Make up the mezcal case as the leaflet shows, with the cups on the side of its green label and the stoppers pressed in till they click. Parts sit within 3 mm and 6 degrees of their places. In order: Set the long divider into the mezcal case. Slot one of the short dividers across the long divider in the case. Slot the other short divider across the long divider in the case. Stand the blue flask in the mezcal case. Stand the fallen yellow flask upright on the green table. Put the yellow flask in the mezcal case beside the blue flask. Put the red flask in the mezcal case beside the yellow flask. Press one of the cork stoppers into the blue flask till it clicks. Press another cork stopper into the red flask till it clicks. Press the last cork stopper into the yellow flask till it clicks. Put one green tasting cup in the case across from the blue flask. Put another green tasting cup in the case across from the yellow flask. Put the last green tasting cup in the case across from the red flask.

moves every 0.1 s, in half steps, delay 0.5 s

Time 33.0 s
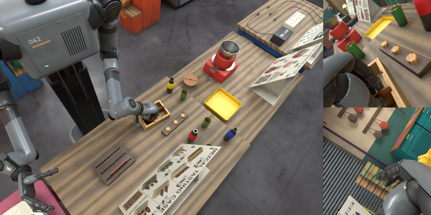C559 R418690277599486504504499400096t517487622i529606623m506607625r482607621e338680378 L505732372509599504415510448009t517466623i525440625m506441624r487458557e446687441

L496462495500504500500
L490474487500510500500
L482482473501518502500
L476484456501526502500
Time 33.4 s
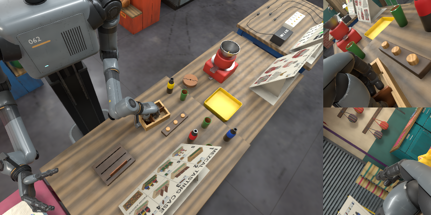C559 R418690277599486504504499400096t517487622i529606623m506607625r482607621e338680378 L505732372509599504415510448019t517471623i525435625m506436624r487460565e446687441

L466484443500532500500
L461486436500536500500
L460488434500538500500
L462490433501540502500e521502483
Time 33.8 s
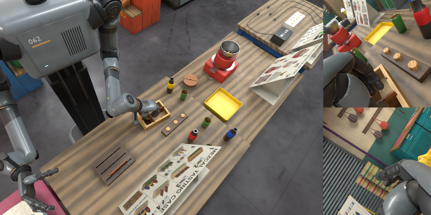C559 R418690277599486504504499400096t517487622i529606623m506607625r482607621e338680378 L504724370509599504413510452020t517471623i525435625m506435624r487460567e447687441

L462492433501540502500e522502480
L464492433498538501500e519502477
L462494433499538503500e516500476
L462494433499538503500e519500473
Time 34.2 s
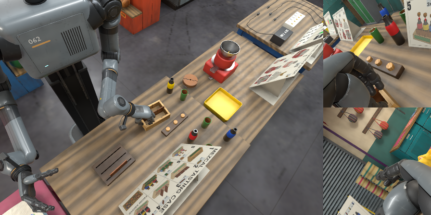C559 R418690277599486504504499400096t517487622i529606623m506607625r482607621e338680378 L496721357510600502404510475020t517471623i525435625m506435624r487460567e449688438

L461496431498538501500e540498471
L461498431498540501500e562496466
L461500431501540502500e571490463
L462500433501538502500e571486456
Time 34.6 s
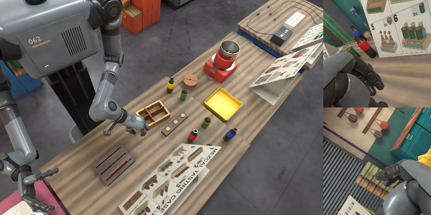C559 R418690277599486504504499400096t517487622i529606623m506607625r482607621e338680378 L488720343509600500401509504020t517471623i525435625m506435624r487460567e453688433

L464500433499538503500e567480453
L464500433499538503500e552480453
L462500433499538503500e528482456
L464502437499536503500e514486460
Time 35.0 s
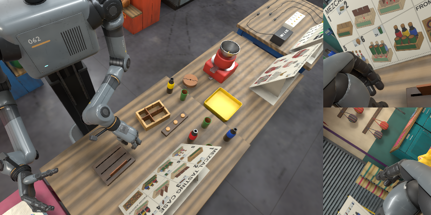C559 R418690277599486504504499400096t517487622i529606623m506607625r482607621e338680378 L480719328508600498406509533020t517471623i525435625m506435624r487460567e462688427

L472500447499530503500
L479500459498522501500
L487498477498512501500
hold
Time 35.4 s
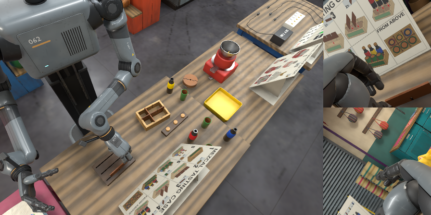C559 R418690277599486504504499400096t517487622i529606623m506607625r482607621e338680378 L472719313507600496419508558020t517471623i525435625m506435624r487460567e475684417

hold
hold
L500520500
L498540501
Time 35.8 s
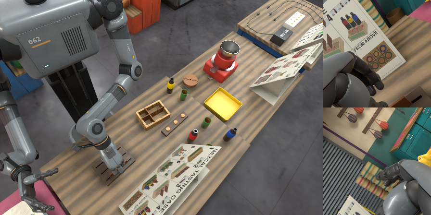C559 R418690277599486504504499400096t517487622i529606623m506607625r482607621e338680378 L467720303505600495431507573020t517471623i525435625m506435624r487460567e477681409

L498546501
L498542501
L498534501
L498524501
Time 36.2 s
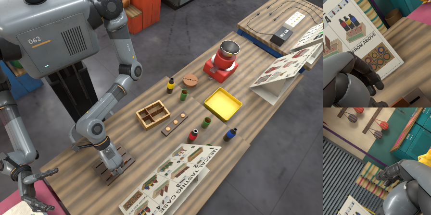C559 R418690277599486504504499400096t517487622i529606623m506607625r482607621e338680378 L466720302505600495432507573020t517471623i525435625m506435624r487460567e477681408

L500514500
hold
hold
hold
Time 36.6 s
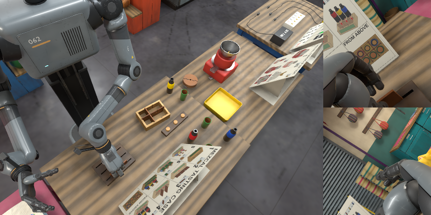C559 R418690277599486504504499400096t517487622i529606623m506607625r482607621e338680378 L466730303505600495432507573020t517471623i525435625m506435624r487460567e476682409

Lt500497500i500505500m500504500
hold
Lt500497501i500505500m500504501
Lt500497501i499505500m500504501
Lt500496500i500505500m500505500
Lt500495500i499506500m500506500
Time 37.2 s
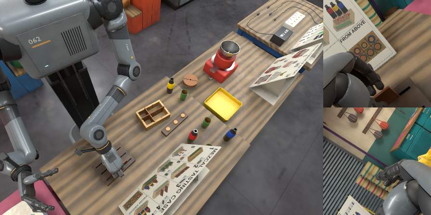C559 R418690277599486504504499400096t517487622i529606623m506607625r482607621e338680378 L466732303505600495432507573020t517471623i525435625m506435624r487460567e475682409

Lt500494500i499506500m500506500
Lm500506500
L501488502t501494498i500504498m500503498
L501468502t502480491i499511495m500509494r500500498
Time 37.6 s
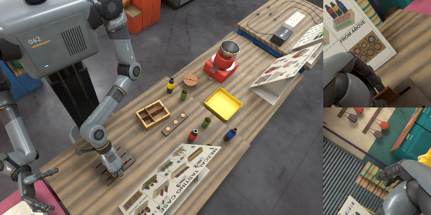C559 R418690277599486504504499400096t517487622i529606623m506607625r482607621e338680378 L466732303505600495432507573012t517468624i525441625m506440625r487460567e475682409

L504462505500498500500t505467483i499517491m500514490r500500497
L510472515500492500500t505464480i498519490m500516490e509500507
L519480531502484499500t506465482i498520491r500500497
L530482548503476501500r500500497e507506527
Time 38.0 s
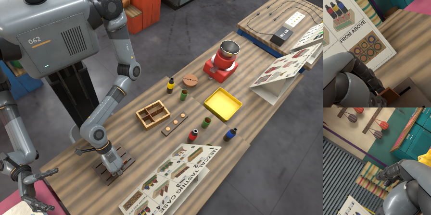C559 R418690277599486504504499400096t517487622i529606623m506607625r482607621e338680378 L466732303505600495432507573001t517464624i524446626m506446625r487460567e475682409

L540482561503468501500t506466482r500500497e509504533
L546482570504464500500i498520490r500500497e506506536
L546480572504462500500e498508538
L546482572504462498500r500499497
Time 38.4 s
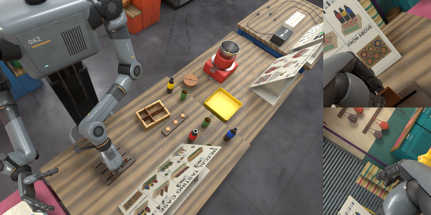C559 R418690277599486504504499400096t517487622i529606623m506607625r482607621e338680378 L467726304505600495430507571000t516461623i524447624m506448624r487459564e476682410

L546482572506462498500
L547484574506460500500
L547484574504460500500r500499498
L547486574504462498500e496502532
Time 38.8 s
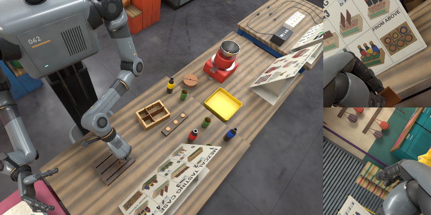C559 R418690277599486504504499400096t517487622i529606623m506607625r482607621e338680378 L475722317505600498416505555000t516461623i524447625m506448624r487459561e478683418

L549486573506462498500e498500531
L549486573506460500500e477506529
L549488573504460500500e446512526
L549490573504462498500e443510523
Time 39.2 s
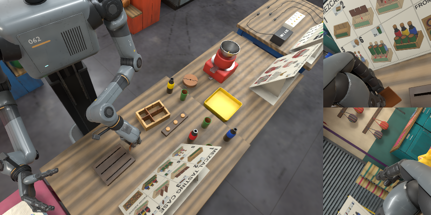C559 R418690277599486504504499400096t517487622i529606623m506607625r482607621e338680378 L485717332505600502404505529000t516461623i524447625m506448624r487459558e476685426

L548494576506462498500
L550498575506460498500
L551502572504462500500e478502515
L550506570504462500500e470502510
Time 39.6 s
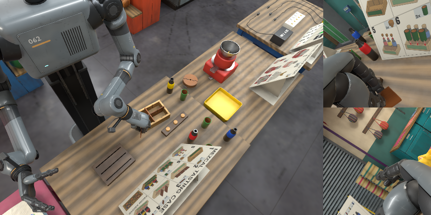C559 R418690277599486504504499400096t517487622i529606623m506607625r482607621e338680378 L495714348504600506400504501000t516461623i524447625m506448624r486458556e473686434

L543508563504466498500e472502505
L532510547504476498500e482502503
L523510530504484498500e493500503
L512506513m500515492r500499500
